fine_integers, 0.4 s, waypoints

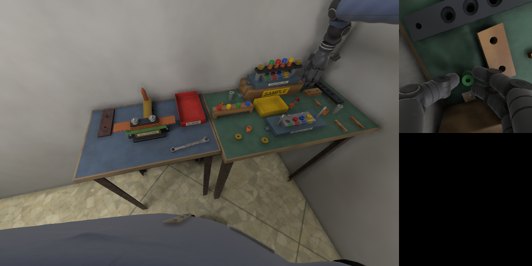R 1006 -364 37, 0 -1 -100, -100 -5 0, 19, tips 0 -22 177, 15 20 178, -15 21 178. Base. Camera 129 15 555, 57 16 -80, 27 -96 -1
100594,-36412,3713,22723,-21639,141,1928,0,-2162,17675,1517,1969,17840,-1517,2065,17811,0,0,0

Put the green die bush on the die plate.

100571,-36355,3313,22741,-21653,148,403,0,-1354,17676,1517,1050,17852,-1517,1290,17816,-9,3,2
